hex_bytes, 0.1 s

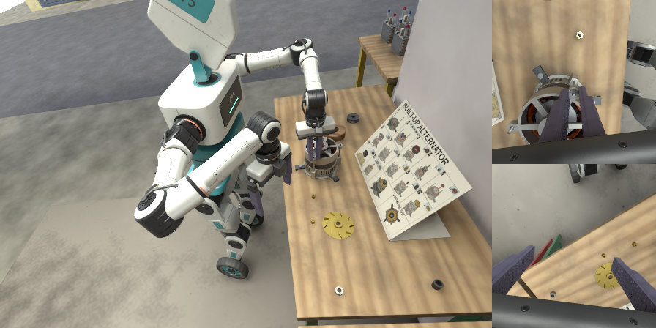R -21 638 484, 0 100 0, 66 0 75, 128. L 145 754 740, 0 100 0, -99 0 -10, 17. Base. Camera 887, -12 71 70, 99 16 0

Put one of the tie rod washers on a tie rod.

800800800800800800000800801808800800800FF2800800800
